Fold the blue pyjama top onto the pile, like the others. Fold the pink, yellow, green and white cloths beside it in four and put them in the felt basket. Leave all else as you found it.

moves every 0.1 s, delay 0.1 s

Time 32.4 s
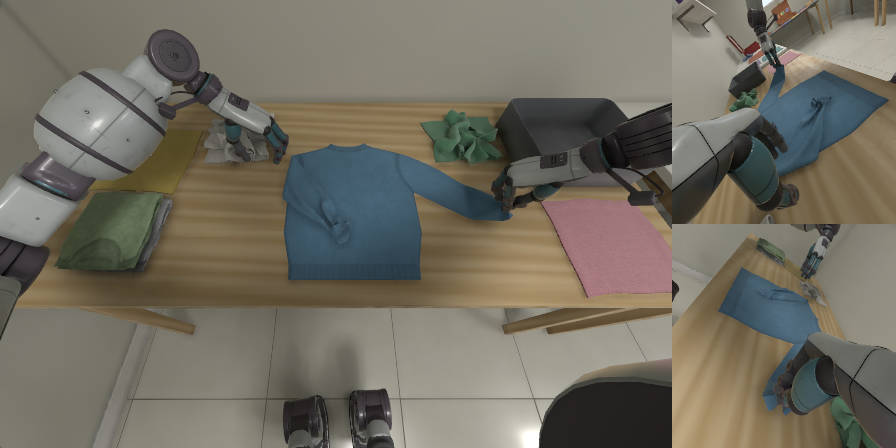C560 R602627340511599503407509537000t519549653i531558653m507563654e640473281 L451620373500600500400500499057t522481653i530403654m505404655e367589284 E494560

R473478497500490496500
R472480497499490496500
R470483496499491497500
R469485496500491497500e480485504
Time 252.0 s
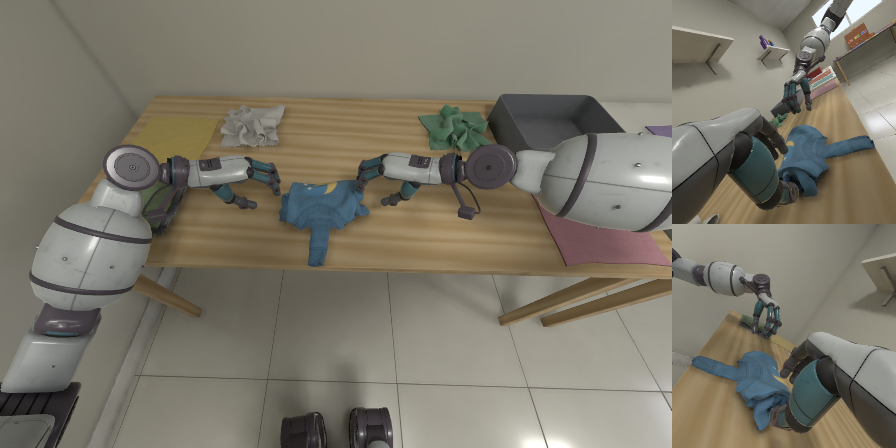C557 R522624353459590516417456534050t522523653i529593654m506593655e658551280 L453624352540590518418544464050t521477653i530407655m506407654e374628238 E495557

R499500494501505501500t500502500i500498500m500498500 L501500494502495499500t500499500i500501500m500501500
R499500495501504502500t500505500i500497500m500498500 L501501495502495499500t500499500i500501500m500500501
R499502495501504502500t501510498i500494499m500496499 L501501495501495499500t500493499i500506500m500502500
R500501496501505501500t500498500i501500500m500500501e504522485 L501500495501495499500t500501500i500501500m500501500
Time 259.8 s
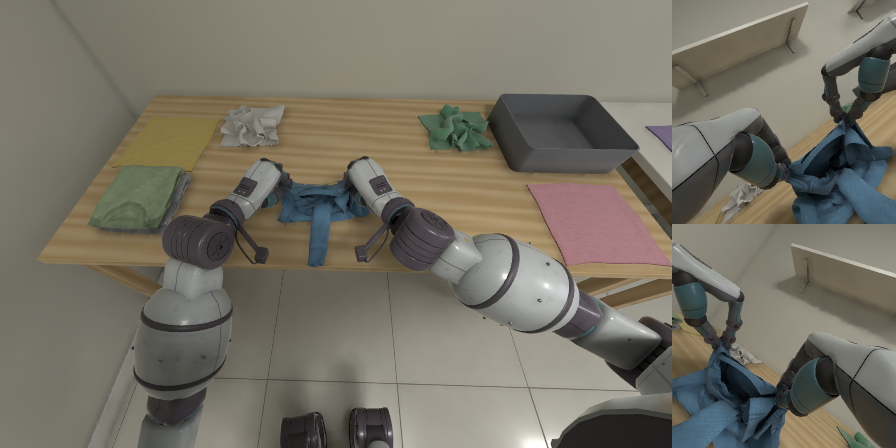C557 R507617356475577559470436571000t520546654i527565655m506563654e633617261 L467617356523577560472564429000t517449653i526434655m505438655e423653211 E495557

R500475507e500492517 L500475507
R500475508e499491517 L500476508e492497526
R500476509e499491517 L500476508e480493527
R500480507e499492515 L500479507e481493523
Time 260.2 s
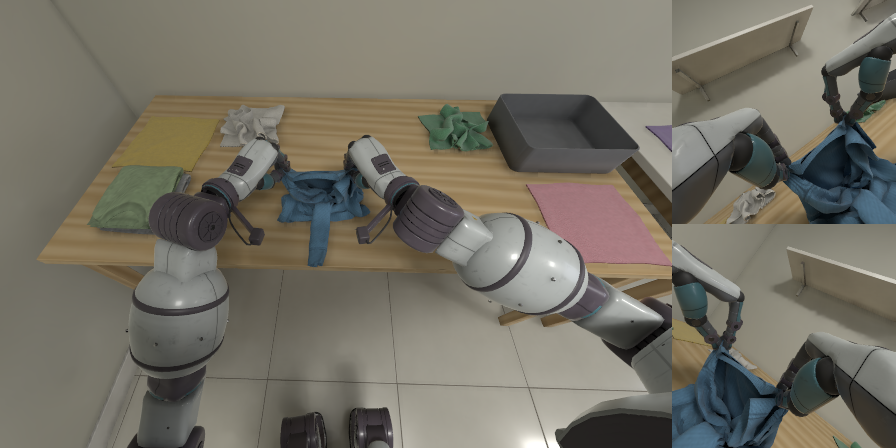C557 R507607360475577559470436571000t520546654i527565655m506563654e633614268 L467607360523577560472564429000t517449653i526434655m505438655e422653222 E495557

R500485505e500494511 L499485505e491496517
R501491503e500497506 L500491503e498499510
R501496501e500499502 Le500500504
hold
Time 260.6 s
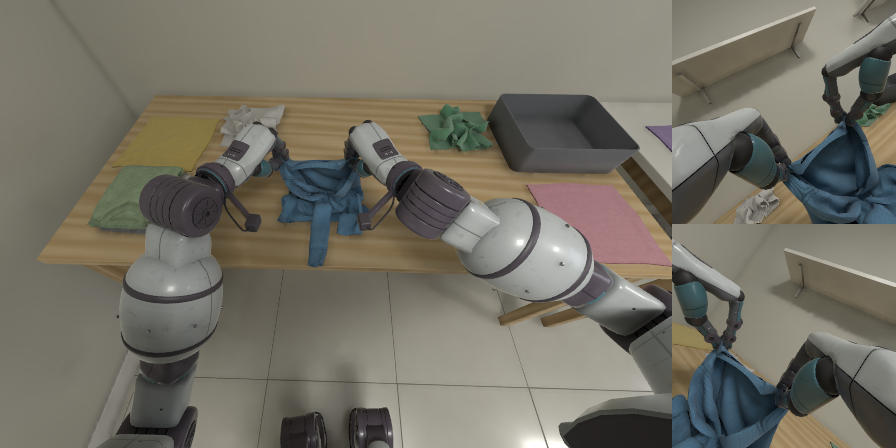C557 R507601362475577559470436571000t520546654i527565655m506563654e633611273 L468601361523577560472564429000t517449653i526434655m505438655e417651230 E495557

hold
hold
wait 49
R500494502501500500500 L500494502
R501488504 L500487504501500500500
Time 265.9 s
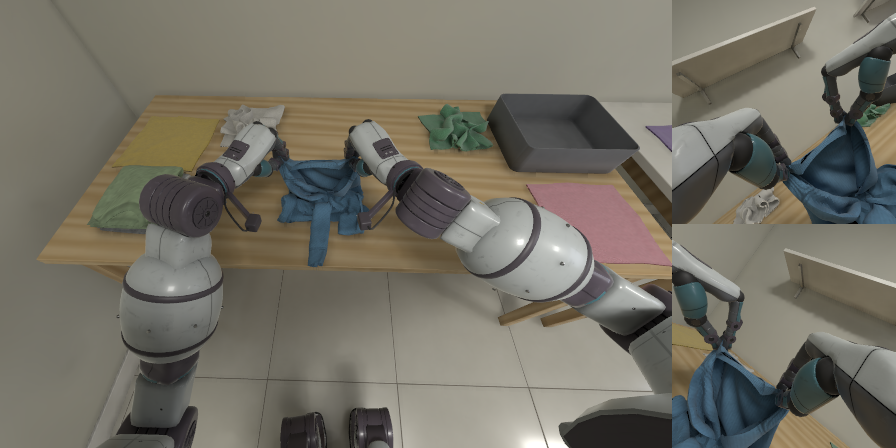C557 R507601362475577559470436571000t520546654i527565655m506563654e633611273 L468601362523577560472564429000t517449653i526434655m505438655e417651230 E495557

R501481507501500501500 L500480507502500499500
R502476508501499501500e502488513 L499476508502501499500
R502473509502499501500e503486515 L499474509
R502472509502499501500e502487514 L500473509502501499500
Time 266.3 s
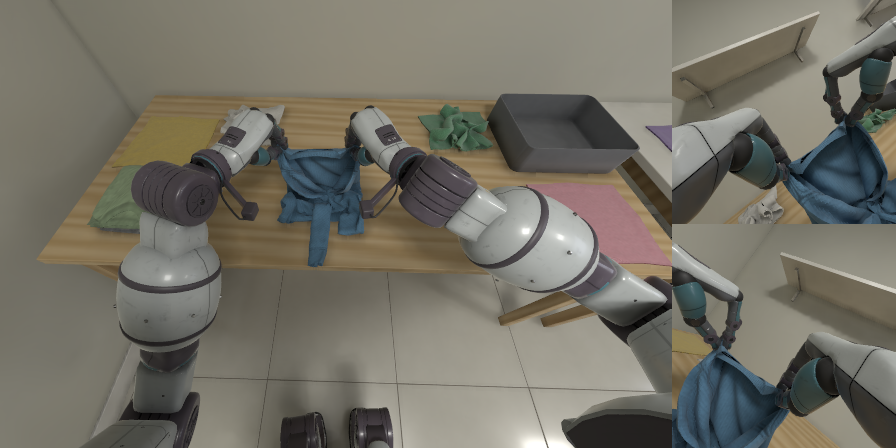C557 R507594364474575560470434569000t520546654i527565655m506563654e633608277 L468593364524575561472566430000t517449653i526434655m505438655e417649237 E495557

R502473509502499501500e501488513 L500473509
R502472508e501488513 L500472508502501499500
R502473507502499501500e500488513 L500472507502501499500
R501472507e500488513 L499472507
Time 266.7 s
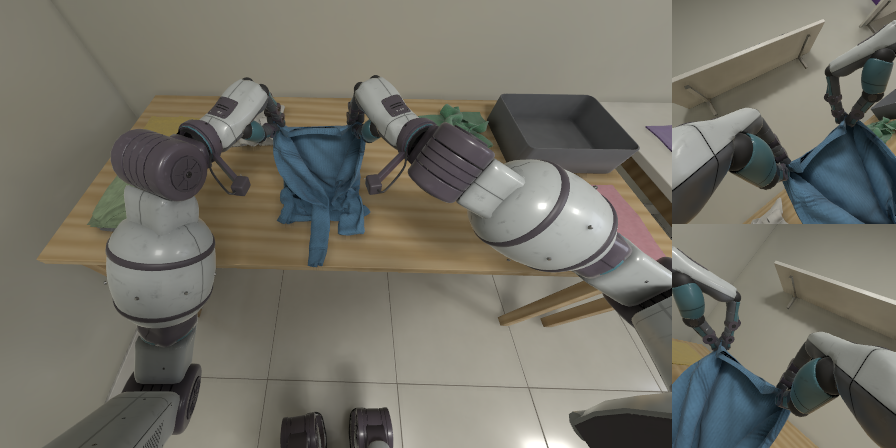C557 R508582368472574562470432567000t520546654i527565655m506563654e633603283 L468582368526573563472568432000t517449653i526434655m505438655e416646249 E495557

R501472507502499501500e499488514 L499472507502501500500
R500471507502499501500e499488513 L499472507503501499500
R500473507502500501500e498489513 L499474507
R500471506503500501500 L499471506503500499500
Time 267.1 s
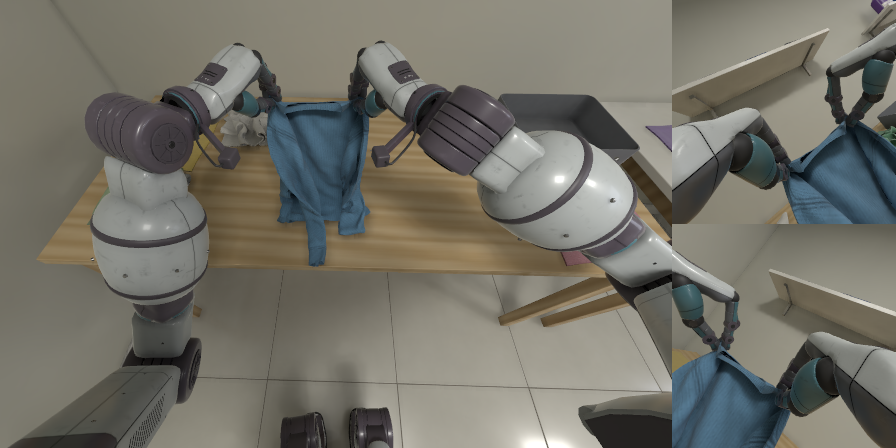C557 R508570371471572563470430565000t520546654i527565655m506563654e633598288 L467570371527571564472570434000t517449653i526434655m505438655e415642260 E495557

R500473506503500501500 L499473505503500499500
R500473505503500501500 L499473505503500499500
R500472505503500502500 L499472506503500499500
R500472505503500502500 L499472506503500498500
